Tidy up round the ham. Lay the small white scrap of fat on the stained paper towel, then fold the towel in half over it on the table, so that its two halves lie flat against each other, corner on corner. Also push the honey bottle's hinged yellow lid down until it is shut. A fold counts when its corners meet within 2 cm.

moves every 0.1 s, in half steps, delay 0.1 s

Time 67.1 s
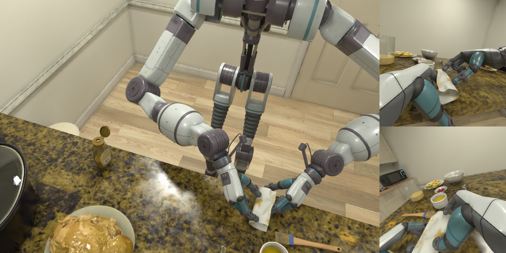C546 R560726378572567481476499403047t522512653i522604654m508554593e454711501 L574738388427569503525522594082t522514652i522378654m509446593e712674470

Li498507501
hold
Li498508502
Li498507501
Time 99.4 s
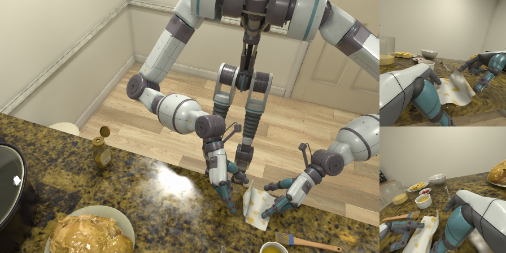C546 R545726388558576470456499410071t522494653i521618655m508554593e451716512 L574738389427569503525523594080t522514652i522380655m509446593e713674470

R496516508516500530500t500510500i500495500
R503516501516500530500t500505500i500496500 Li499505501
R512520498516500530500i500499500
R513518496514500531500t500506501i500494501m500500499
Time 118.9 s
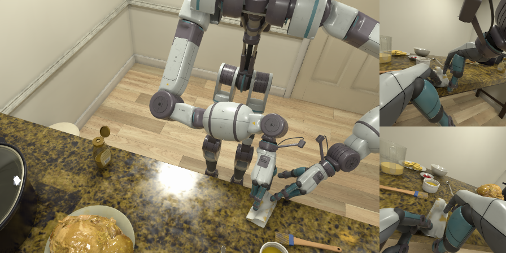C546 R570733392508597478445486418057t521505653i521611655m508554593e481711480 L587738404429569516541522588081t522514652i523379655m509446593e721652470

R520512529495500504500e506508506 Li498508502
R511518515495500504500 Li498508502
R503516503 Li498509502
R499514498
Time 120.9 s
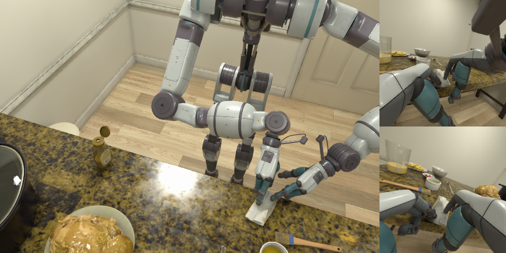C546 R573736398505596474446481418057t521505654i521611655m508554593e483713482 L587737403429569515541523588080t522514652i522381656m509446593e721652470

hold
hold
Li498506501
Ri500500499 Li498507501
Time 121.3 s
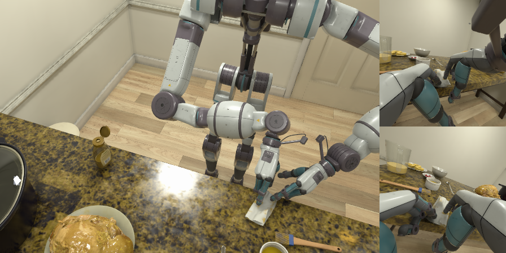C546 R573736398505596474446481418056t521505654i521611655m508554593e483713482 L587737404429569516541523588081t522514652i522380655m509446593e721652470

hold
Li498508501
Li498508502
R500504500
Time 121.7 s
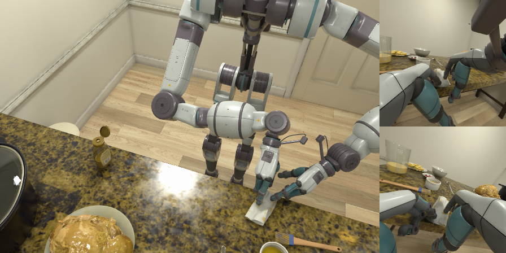C546 R573736398505596474446481418056t521505654i521611654m508554593e483713482 L587737404429569516541523588081t522514652i522380655m509446593e721652470

R499506498
R496504495 L497508499i498507501
R494504489 L494508494i498506500
R493504485i500500501 L492508490i498504500
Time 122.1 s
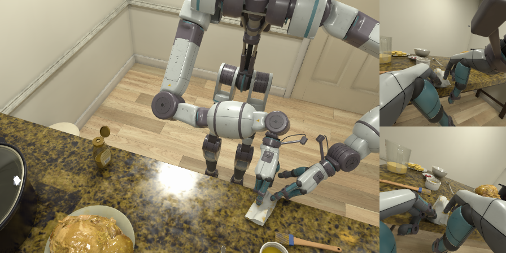C546 R573736398505596474446480418056t521505654i521611654m508554593e482713482 L587737403429569515541523588080t522514652i522381656m509446593e721652470

R493504485 L493510492i498501500
R493504485i500502501 L495508491
R494502487i499503500 L495508491
R495496491 L496508493i498501499
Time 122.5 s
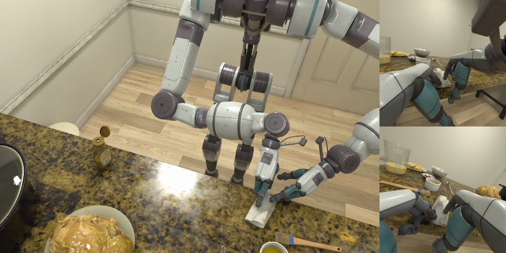C546 R572736396505596474446480418056t521505654i522610655m508554593e482712481 L586737401429569515541523588079t522514652i522382656m509446593e720653468

R496488495 Li498500499
R497480497e497490490 Li497499499
R492476501499500496500e486492496
R476468510493498485500i501499500e460498519 L501502502
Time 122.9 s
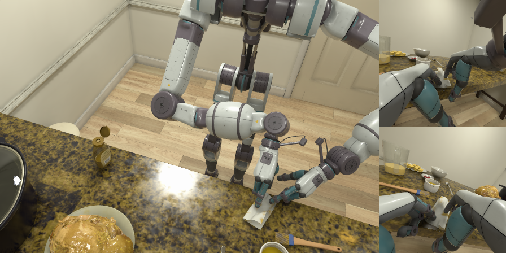C546 R571733395505596474446481418057t521505654i521612655m508554593e481711480 L586737400429569516541523588080t522514652i522382655m509446593e719653467

R459462517488496477500e433508545 L501498502
R450454522484494471500e422508557 L501490502
R451456524484494471500e421508561 L504482501
R453456524484494471500e422504565 L522470497i501499500
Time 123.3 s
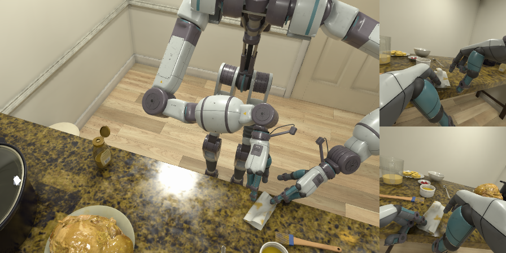C546 R565726397518593468445482418057t521505654i522611655m508554593e471712487 L586737400429569516541522588080t522514652i520381655m509446593e719651467

R460462519485496473500e433502560 L538462494i502492499
R475480512491498484500e460502538 L546460493i502490498
Re486502515 L546462493i501492498
L542466493
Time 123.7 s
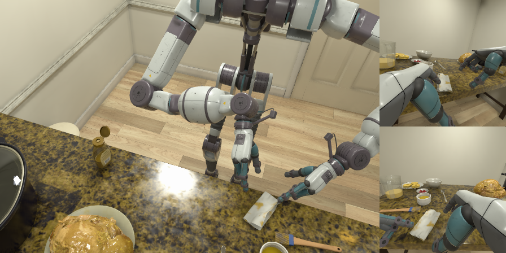C546 R558718401534585460444484418057t521505654i522611655m508554593e458713498 L592729399430569516541521589084t522514652i521374654m509446593e722642469

R503502497 L534474493
R502502499 L516488499
hold
L498502501
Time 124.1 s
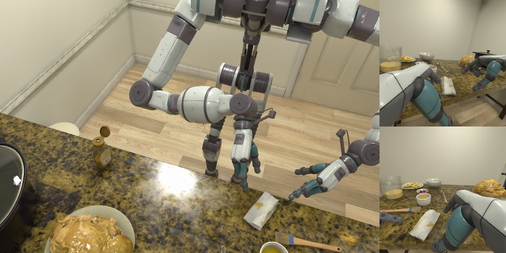C546 R558719400534585460445483418057t521505654i522611655m508554593e458713498 L599723398430569516541521589083t522514652i522374654m509446593e725636472

hold
hold
hold
hold
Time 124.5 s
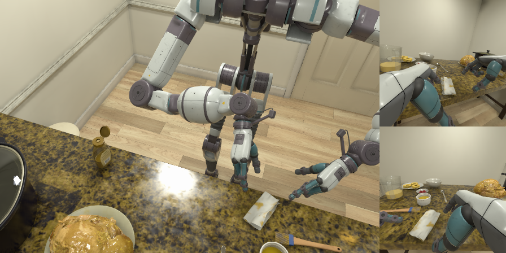C546 R558718401534585460445483418057t521505654i522611655m508554593e458713498 L599724398430569516541521589083t522514652i522374654m509446593e725636472

hold
hold
hold
hold
hold
hold
hold
hold
hold
hold
hold
hold
hold
hold
hold
hold
hold
hold
hold
hold
hold
hold
L500500500
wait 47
Rt517509501i500510498m500500505
Rt553537494i504530492m498511534
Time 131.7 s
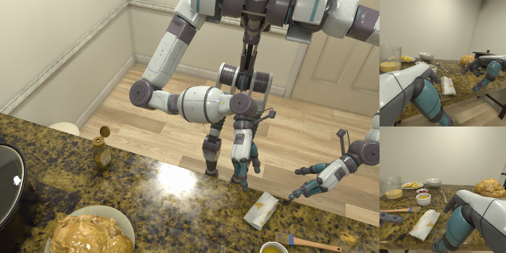C546 R558719401534585460445483418057t521505654i522611655m508554593e458713498 L599724398430569516541521589083t522514652i522374654m509446593e725636472

Rt570568475i508545482m497560561
Rt552590452i513549473m497615541
Rt501593442i511533478m500618503
Rt481562458i508517487m502576476
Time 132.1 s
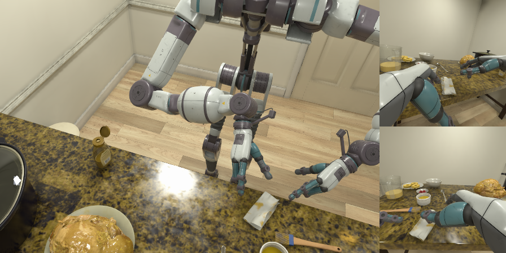C546 R558719401534585460445484418046t597582622i532662634m504635656e458713498 L599724398430569516541521589083t522514652i522374654m509446593e725636472

Rt482528481i504507493m501526482
Rt493502500i498494506m500498501
Rt497485511i490458527m499455521
Rt488468517i488417533m500396507
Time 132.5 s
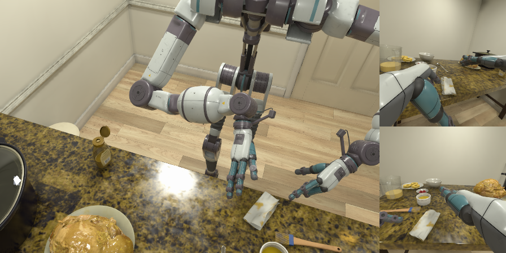C546 R558719401534585460445483418030t577625593i537672626m506681634e458713498 L599724398430569516541521589083t522514652i522374654m509446593e725636472

Rt475453513i493403520m502385464
Rt461445498i499424502m503421441
Rt468460492i501462495
Rt480476493i501486497m501495482
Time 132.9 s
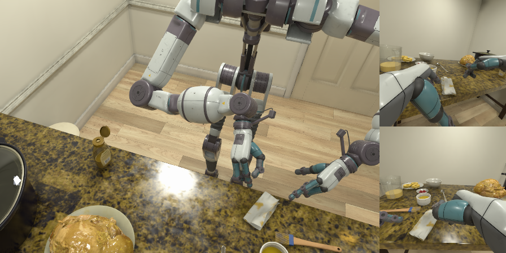C546 R558719401534585460445484418000t552581608i525573657m507559613e458713498 L599724398430569516541521589083t522514652i522374654m509446593e725636472

Rm500499494
Rt497498498i500498499
R498498501t498499498i500496499m500500498
R495494504 L503496501
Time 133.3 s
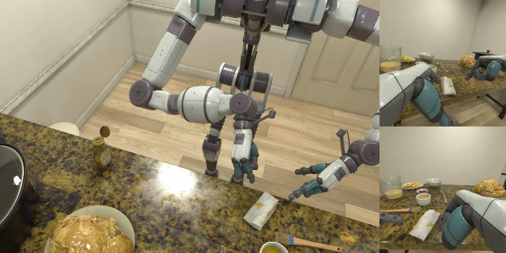C546 R558719401534585460445483418000t533554603i526562654m508555594e458713498 L599724398430569516541521589083t522514652i522374654m509446593e725636472

R492490507t499501498 L504492501
R492488507t499501498 L504490501
R490486508t499501498 L504492501
R490486508 L504492501
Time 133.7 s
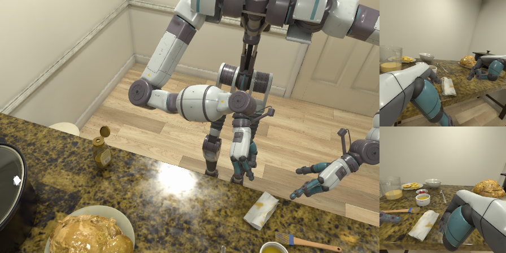C546 R557717402534585460445483418000t531554601i526560654m508554593e457712499 L599722398430569516541521589083t522514652i522374654m509446593e725635473

R490486508t499501499 L504490501
R490488508 L504490501
R490486508 L504490501
R490486508 L504490501e502488499
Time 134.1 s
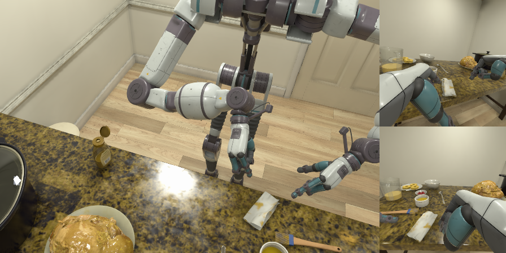C546 R555714403534585460445483418000t530555600i526560654m508554593e455712499 L600721398429569516541521589083t522514652i522374654m509446593e725633474

R490486508 L504490501e502486499
R490486508 L504490499e502486499
R490486508 L504492501e503490501
R490484508 L504492501500500500500e501492504
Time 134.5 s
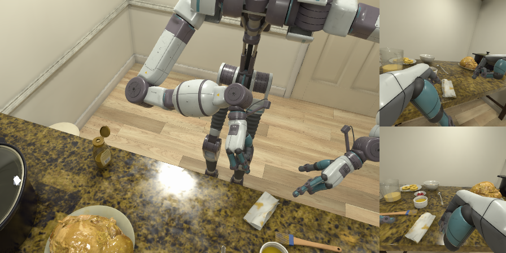C546 R553711405534585460445484418000t530555600i526560654m508554593e453710500 L601719398430569516541521589083t522514652i522374654m509446593e726631474

R488484508
R488484508
R490488508 L500502500
R490486508
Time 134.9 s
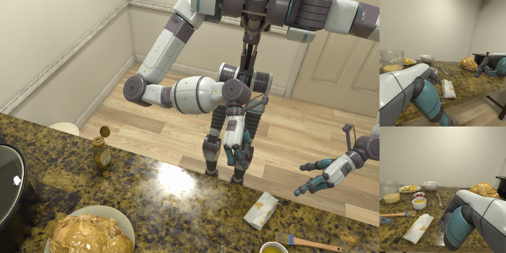C546 R550708406534585460445483418000t530555600i526560654m508554593e451709501 L602718399430569516541521589083t522514652i522374654m509446593e726630475

R490484508
R490484509e487490498
R490486509
R488486508
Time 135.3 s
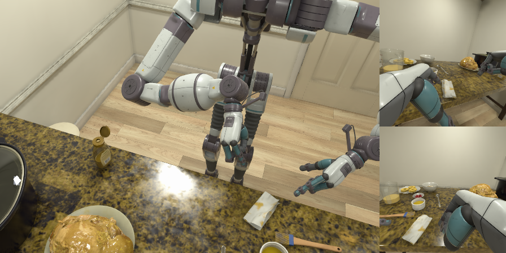C546 R548705408534585460445483418000t530555600i526560654m508554593e449707501 L602718398430569516541521589083t522514652i522374654m509446593e726630474

R491490505
hold
hold
hold
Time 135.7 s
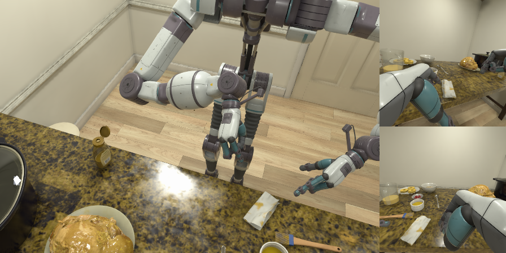C546 R547703409534585460445483418000t530555600i526560654m508554593e448707501 L602718398430569516541521589083t522514652i522374654m509446593e726630474

hold
R475490514501496496500
R447478532501492489500e436478555
R415466549501488485500e401460589
R399458558503486482500 L497498503
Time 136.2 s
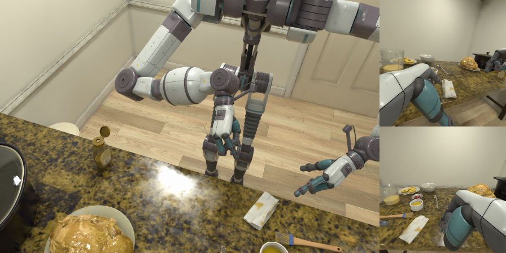C546 R540700413539584461447486417000t530555600i526560654m508554593e442705506 L602718398429569516541521589083t522514652i522374654m509446593e726630474

R392456562502486480500e391442636
R396458561502486480500
R401460557502484480500
R406460554503484482500
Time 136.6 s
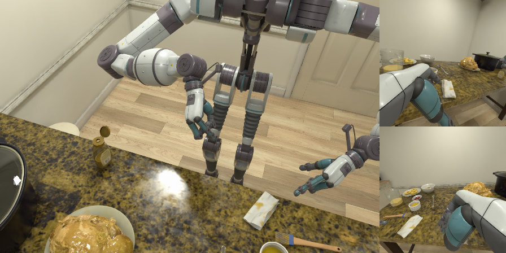C546 R520692425553578467454494412000t530555600i526560654m508554593e421694531 L601718399429569516541521589083t522514652i522374654m509446593e726630474

R405464552501486483500
R404474548501488485500e434364639
R400482543502490487500e448354632 L502500499
R402492534501494491500e466362614
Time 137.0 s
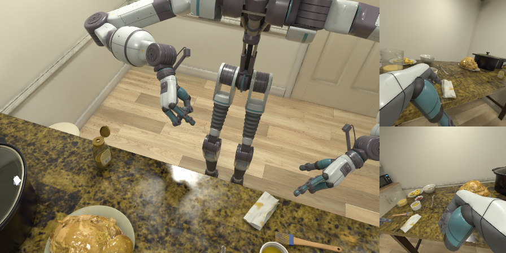C546 R499685437564572473462500407000t530555600i526560654m508554593e403663566 L601718399429569516541521589083t522514652i522374654m509446593e726630474

R403504525e480376593
R406514520
R406516516
R407516518
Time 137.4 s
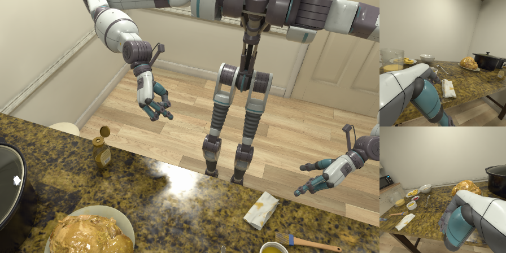C546 R482686441566571474463500407000t530555600i526560654m508554593e400645579 L602718399430569516541521589083t522514652i522374654m509446593e726630474

R407518518
R407516518
R407514518
R407516518
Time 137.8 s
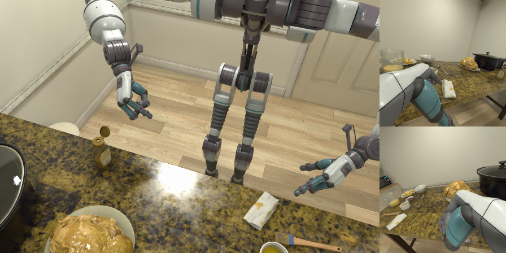C546 R464689445566571474463500407000t530555600i526560654m508554593e400627589 L602718399430569516541521589083t522514652i522374654m509446593e726630475

R407518518
R407518518
R409516517
R423512515
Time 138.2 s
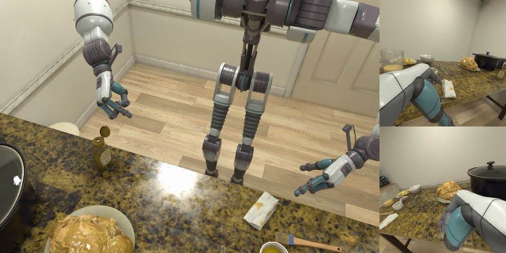C546 R445693449566571474463500407000t530555600i526560654m508554593e402617593 L602718398430569516541521589083t522514652i522374654m509446593e726630475

R441510513
R466506507
hold
R500500500
